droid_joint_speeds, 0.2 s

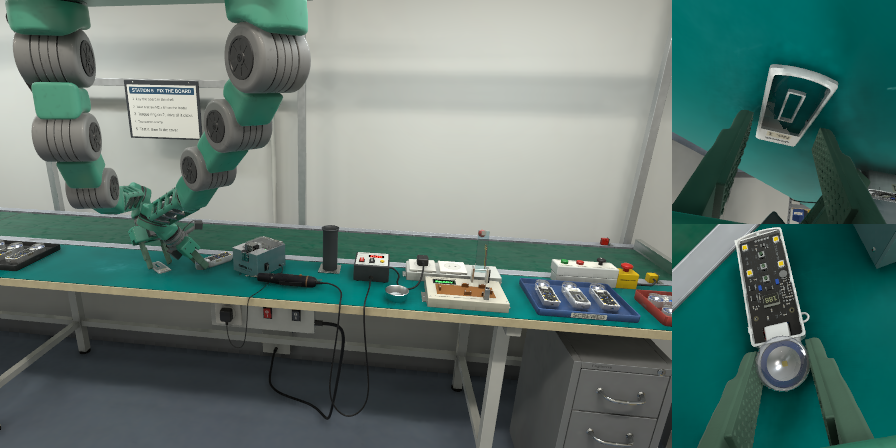R joints -62 40 -3 27 117 81 81, 392 189 12, 54 -26 -80, -44 -90 0, 36. L joints 25 -3 25 56 151 131 -12, 342 314 14, -26 -46 -85, 87 -49 0, 51. Torso joints 410. Base. Camera -784 -580 599, 92 25 -31, 27 -96 2

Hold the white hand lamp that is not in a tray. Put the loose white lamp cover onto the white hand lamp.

[0.00, 0.00, 0.00, 0.00, 0.00, 0.00, 0.00, 1.00, 0.00, 0.04, -0.05, -0.03, 0.04, -0.07, 0.03, 0.51, 0.000, 0.000, 0.000, 0.00]
